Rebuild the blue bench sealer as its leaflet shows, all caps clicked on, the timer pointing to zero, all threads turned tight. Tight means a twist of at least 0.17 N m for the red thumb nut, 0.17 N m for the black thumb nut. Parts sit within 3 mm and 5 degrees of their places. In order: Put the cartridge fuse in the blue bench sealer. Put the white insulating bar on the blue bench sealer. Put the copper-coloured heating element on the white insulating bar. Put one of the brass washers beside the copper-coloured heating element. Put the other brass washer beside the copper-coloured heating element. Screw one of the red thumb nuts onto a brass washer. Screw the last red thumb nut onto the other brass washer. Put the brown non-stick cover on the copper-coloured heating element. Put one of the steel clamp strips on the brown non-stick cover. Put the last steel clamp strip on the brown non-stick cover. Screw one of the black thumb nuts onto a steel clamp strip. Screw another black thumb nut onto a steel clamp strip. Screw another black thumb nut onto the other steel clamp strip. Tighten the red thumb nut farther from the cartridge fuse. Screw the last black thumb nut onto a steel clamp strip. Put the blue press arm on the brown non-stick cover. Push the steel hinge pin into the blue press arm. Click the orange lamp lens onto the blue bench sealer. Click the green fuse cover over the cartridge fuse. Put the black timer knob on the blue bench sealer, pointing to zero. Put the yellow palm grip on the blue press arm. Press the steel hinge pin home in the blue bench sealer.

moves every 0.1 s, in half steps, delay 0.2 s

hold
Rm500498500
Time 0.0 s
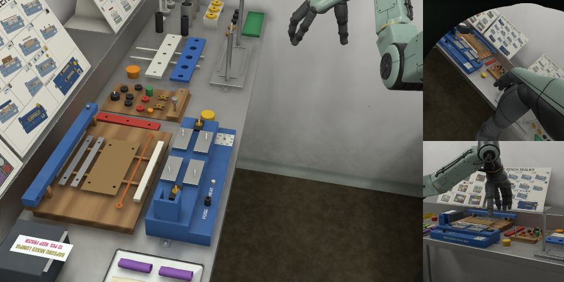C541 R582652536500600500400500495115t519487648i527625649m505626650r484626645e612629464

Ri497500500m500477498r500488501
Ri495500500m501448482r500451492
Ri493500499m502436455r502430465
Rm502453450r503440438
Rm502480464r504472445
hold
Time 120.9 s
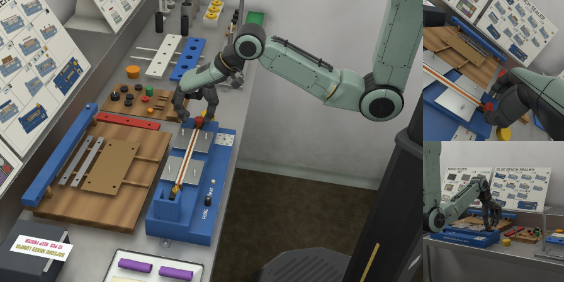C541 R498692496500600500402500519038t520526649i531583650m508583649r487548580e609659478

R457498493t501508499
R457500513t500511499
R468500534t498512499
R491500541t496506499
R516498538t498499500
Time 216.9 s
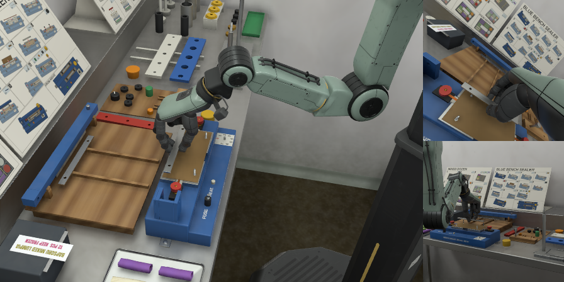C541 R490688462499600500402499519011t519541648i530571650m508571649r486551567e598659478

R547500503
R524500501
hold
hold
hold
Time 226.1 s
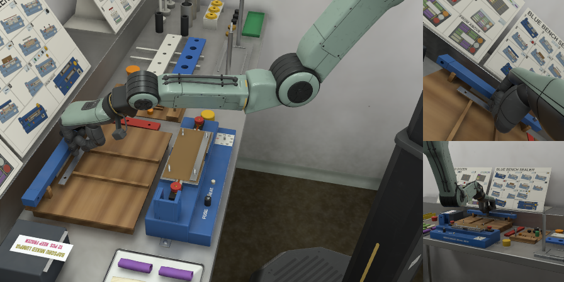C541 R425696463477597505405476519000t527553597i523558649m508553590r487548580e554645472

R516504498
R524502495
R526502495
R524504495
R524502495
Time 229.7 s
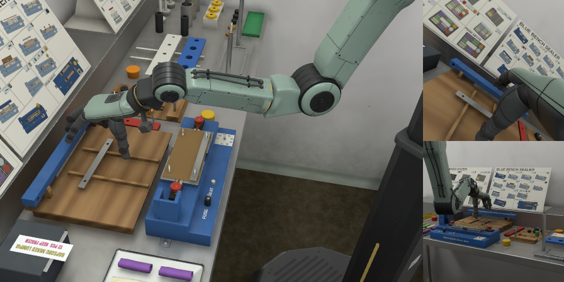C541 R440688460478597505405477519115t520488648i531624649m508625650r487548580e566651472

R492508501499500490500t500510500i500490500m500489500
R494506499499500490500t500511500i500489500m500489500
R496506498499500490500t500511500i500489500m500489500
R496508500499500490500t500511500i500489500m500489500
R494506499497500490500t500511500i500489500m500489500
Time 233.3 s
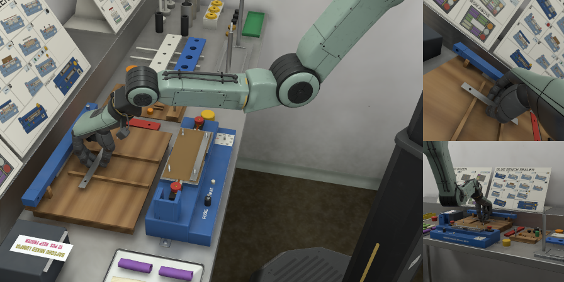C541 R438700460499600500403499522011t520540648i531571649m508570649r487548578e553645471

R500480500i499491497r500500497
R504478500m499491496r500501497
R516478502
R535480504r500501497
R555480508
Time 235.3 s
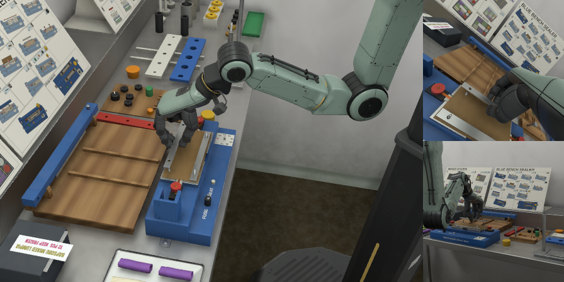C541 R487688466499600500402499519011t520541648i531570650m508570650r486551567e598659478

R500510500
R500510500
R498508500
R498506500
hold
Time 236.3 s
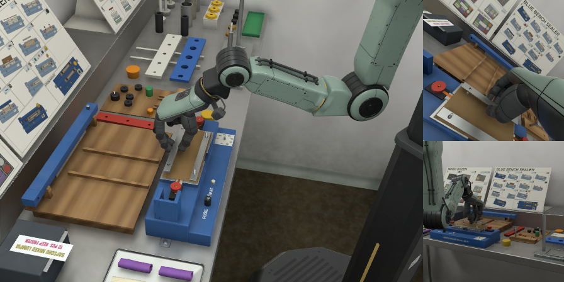C541 R486691466499600500402499519011t520541648i531570650m508570650r486551567e598659478

hold
R500500504
R498500502
hold
R498500498
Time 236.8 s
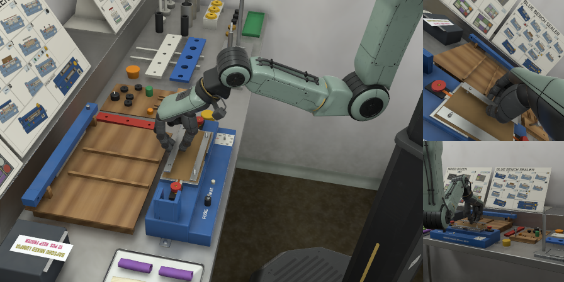C541 R487691466500600500402499519011t520541648i531570650m508570650r486551567e599659479

R498502498
R500504500
R502506500
R502506500
hold
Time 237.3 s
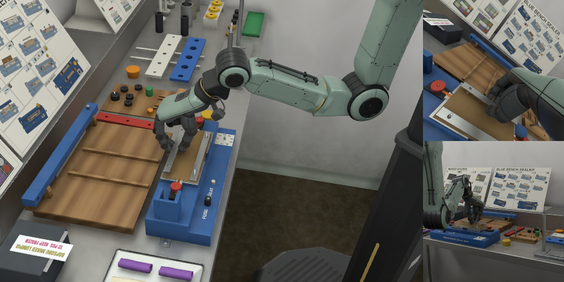C541 R486691466500600500402499519011t520540648i531570650m508570649r486551567e598659479

hold
Rt502512497i499494498m499493497
Rt501504499i500498499m500498499
Rt500499500i500501500m500501500
hold
Rt500499500i500501500m500501500
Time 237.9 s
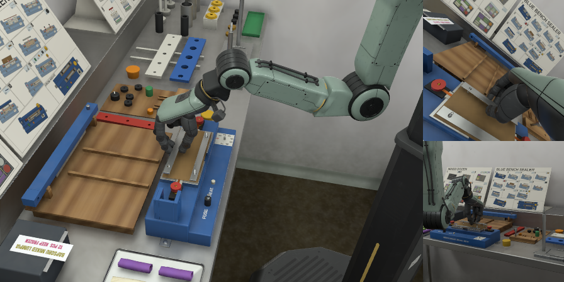C541 R487692466500600500402499519012t520540648i531571650m508570650r486551567e599659479

Rt500499500i500501500
Rt500497500i500503500m500503500
Rt500494500i500506500m500506500r500499503
Rt499493500r500499506
Rt499493500r501499506
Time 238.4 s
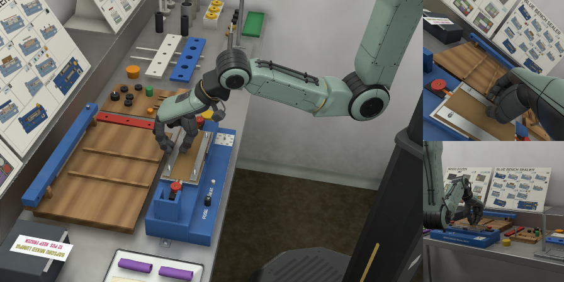C541 R487692466500600500402500519016t520538648i531573650m508573650r486551567e599659479

R500498500r501499507
R500488500r500499506
R500474502t500501500r500499505
R501470508t500503500r500499503
R503474512t500504500
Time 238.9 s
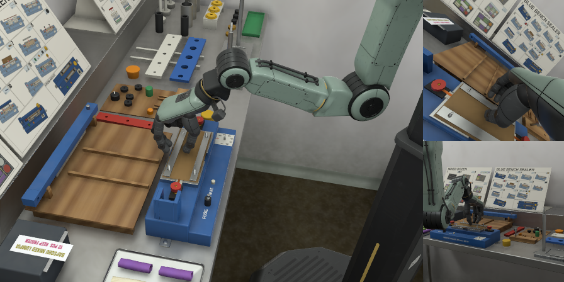C541 R487691466500600500402499519029t519530648i531578650m508578650r487549577e599659479

R503484510
hold
hold
hold
R490500515500494502500t500496500i500504500m500504500
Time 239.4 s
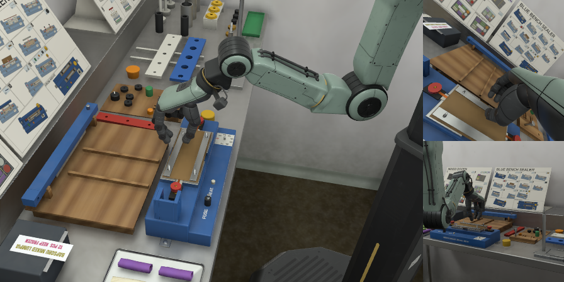C541 R487686468499600500402499519025t519534648i531578650m508578650r487548579e598659479

R478502535500488502500t500495500m500505500
R468506554500482500500m500504500
R461510567500476498500
R454514576500474500500
R449518580500472500500
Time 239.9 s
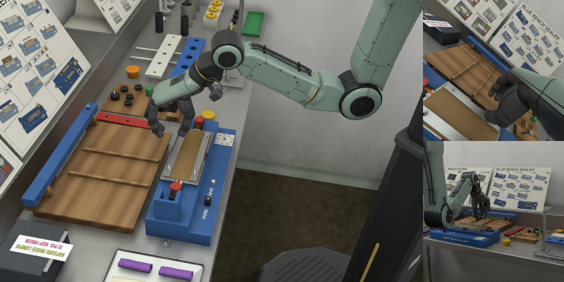C541 R482687477499600500400499508034t519529648i531582650m508583650r487548579e595658479

R449520584500470500500
R449520586500470502500
R449520586500472502500
R451520584502472500500
R451518582502472500500
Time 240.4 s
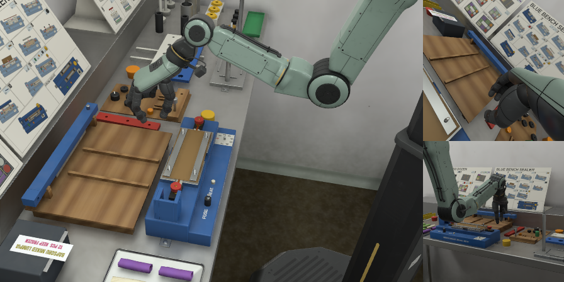C541 R468692500500600500402500480034t519529648i531582650m508583650r487548579e579656486

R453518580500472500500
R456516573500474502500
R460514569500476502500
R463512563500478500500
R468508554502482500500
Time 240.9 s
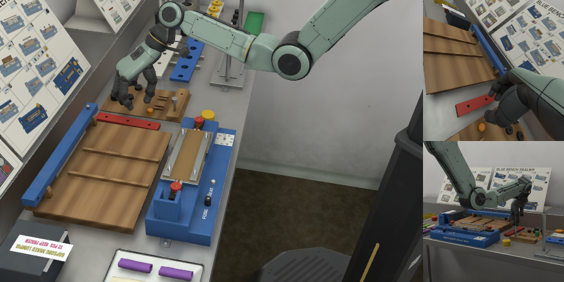C541 R455698521500600499411500455034t519529648i531582650m508583650r487548579e559646501

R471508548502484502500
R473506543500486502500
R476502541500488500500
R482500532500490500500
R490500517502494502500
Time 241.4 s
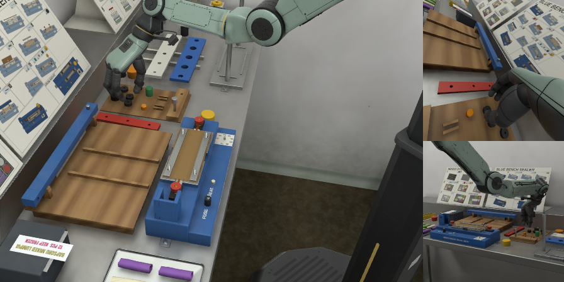C541 R447700536500600499420500440034t519529648i531582650m508583650r487548579e543630515

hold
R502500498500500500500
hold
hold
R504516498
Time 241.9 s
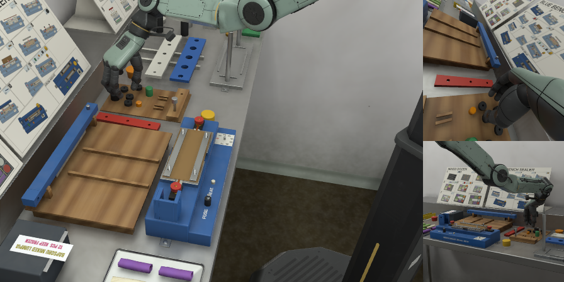C541 R445700539500600500422500437034t519529648i531582650m508583650r487548579e537623519

R507530493
R507534491
R505530493
R504524496
R500518500
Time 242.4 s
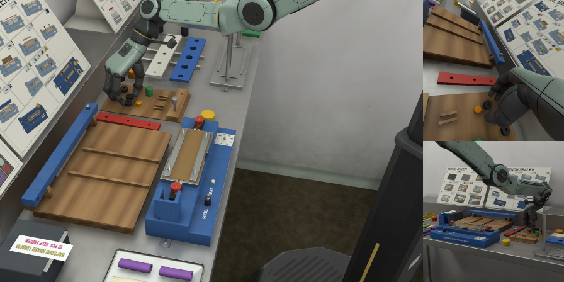C541 R446706537500600500422500437034t519529648i531582650m508583650r487548579e537623519

R500510500
hold
hold
Rt500501500i500498500m500498500
Rt500504500i500495500m500495500
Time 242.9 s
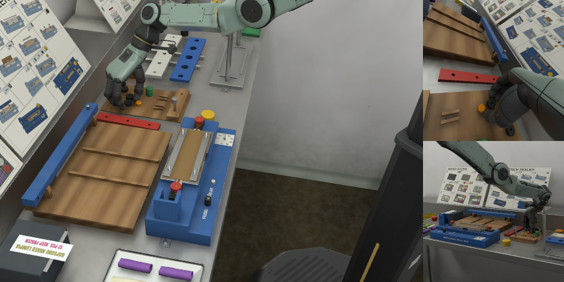C541 R447710537500600500422500437034t519529648i531582650m508583650r487548579e536621520

Rm500495500
Rt500504500i500495500m500495500
Rt500503501i500495500m500495500
Rt500503501i500495500m500495500
Rt500504500i500494500m500495500
Rt500506500i500494500m500495500
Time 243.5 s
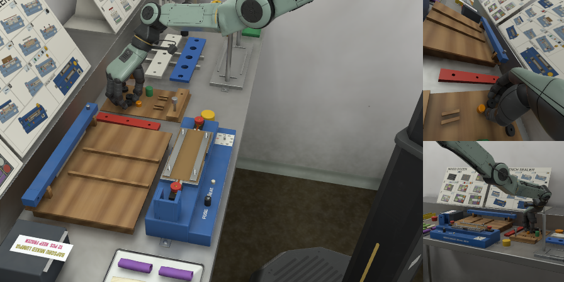C541 R447710537500600500422500437023t519534648i531576650m508576650r487548579e536621520

Rt500502500i499499500m500499500
Rt501508498i499498499m500498499r500500499
Rt501514496i498495498m500495497r500500497
Rt501518494i499492497m500493496r500500496
R500498500t501516495
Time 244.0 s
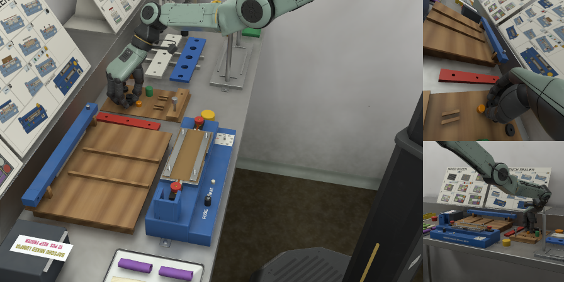C541 R447709537500600500422500437018t519535650i531572650m508572650r487548579e536622520

R500492500t501516495i499491497m499492497r500500497
R498482500r500500497
R500476500500498500500r500500497
R504472498500496500500r500501497
R511462491500490500500r500501497
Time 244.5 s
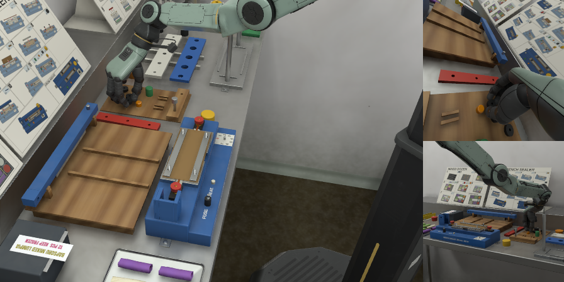C541 R447708537500600500422500437015t519537648i531572650m508572650r487548574e537623519

R520454482500486500500
R531454470500482500500r500501497
R542460459500480498500
R551464452500480498500
R562470441498476498500i498491497r500502499
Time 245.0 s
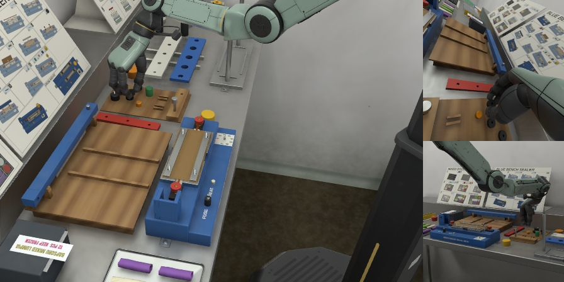C541 R451697533499600500429500429015t519537648i531572650m508572650r487550570e543630515

R569474434498474498500
R571480432498474498500
R573484431498472498500
R572488429500472498500
R572490429500478496500
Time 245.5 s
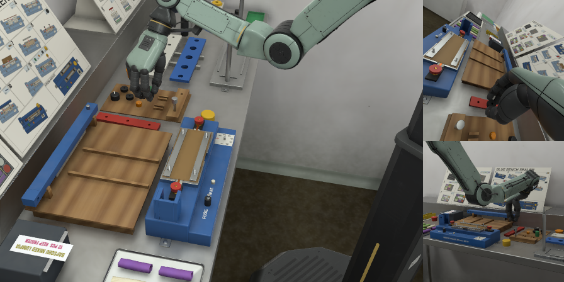C541 R468688517499600500446500416015t519537648i531572650m508572650r487552568e555643506

R572494429498488496500
R574496429
R574498429498498498500
R571498432
R565500436
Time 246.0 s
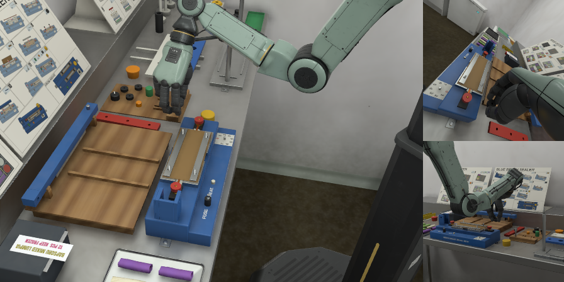C541 R488686498499600501460500408015t519537648i531572650m508572650r487552568e571652494

R556502445
R544504459
R527504475
R511502489
hold
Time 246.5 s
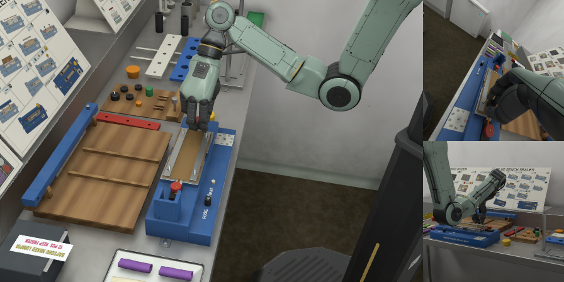C541 R504686482500600500461500408015t519537648i531572650m508572650r487552568e588657485

hold
hold
R500506500
R502514498
R502514498
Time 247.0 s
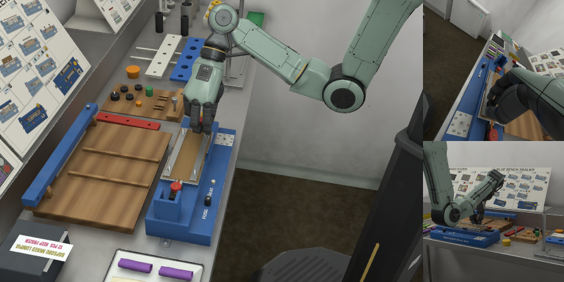C541 R505686480500600500461500408015t519537648i531572650m508572650r487552568e589658485

R500510500
hold
hold
hold
R500504500
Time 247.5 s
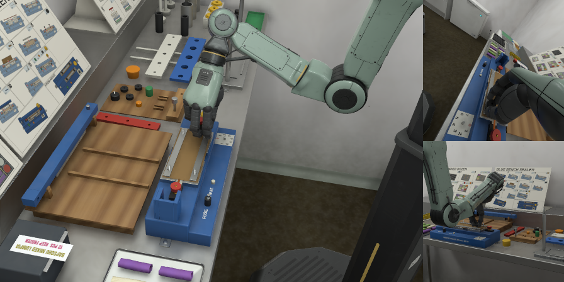C541 R505689480500600500461500408015t519537648i531572650m508572650r487552568e590658484

R500508500
R500510500
R500508500500504500500
R500504500500526500500
R500502500500552500500
R500502500500562500500
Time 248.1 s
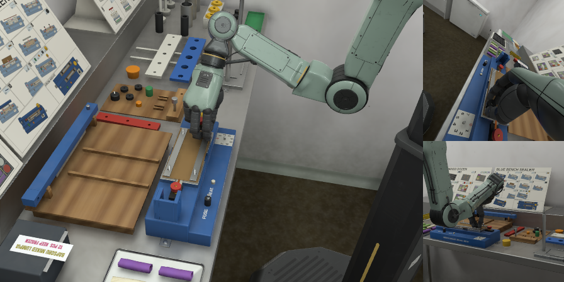C541 R505691480500600500460500409015t519537649i531571650m508572650r487552568e591658484

R498502500500560502500
R498502500500538502500
hold
hold
R493500477t501512497i499493498m500494498
